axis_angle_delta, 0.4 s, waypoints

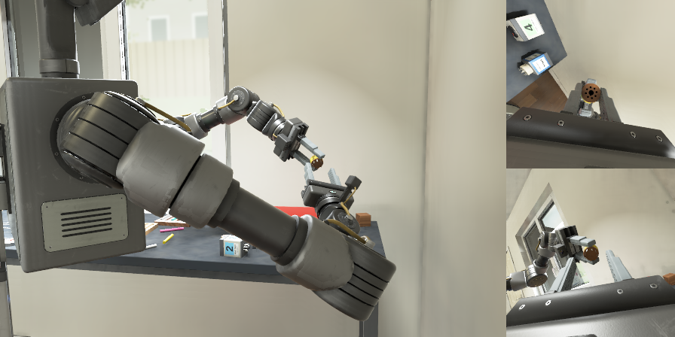R 641 -7 244, 41 75 52, 91 -33 -25, 56. L 660 29 266, 27 -78 -56, 2 -57 82, 31. Camera -74 -824 390, 53 84 -13, 84 -54 -2

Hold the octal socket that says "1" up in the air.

right position: 1.4 2.5 1.7; rotation: -0.24 0.38 0.90 0.3
left position: 0.0 0.0 0.0; rotation: -0.73 -0.68 -0.09 0.1; gripper: 0.0
